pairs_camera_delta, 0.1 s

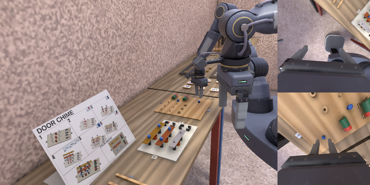R 394 15 1444, 9 92 38, -41 -31 86, 29. L 244 52 587, 9 92 38, 1 -38 93, 110. Base. Camera 651, -9 -92 -38

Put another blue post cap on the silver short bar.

R: position x=+2 y=+11 z=+4 rotation rx=+0.1 ry=+0.0 rz=+0.0 | L: position x=+0 y=+0 z=+0 | base forward=+0 left=+0 turn_left=+0.0
